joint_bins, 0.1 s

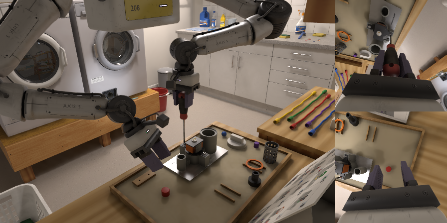R joints 6 56 -57 123 7 -49 -132, 347 -225 163, 55 25 -80, 42 -91 0, 46. L joints 69 10 -114 124 58 -80 -139, 245 -15 238, -1 0 -100, -98 -18 1, 33. Torso joints 748. Base. Camera 761 -579 570, -65 62 -43, 70 71 -4

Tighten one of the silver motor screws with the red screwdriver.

128 128 128 128 128 128 128 125 122 130 133 128 125 121 157 0 128 128 128 128
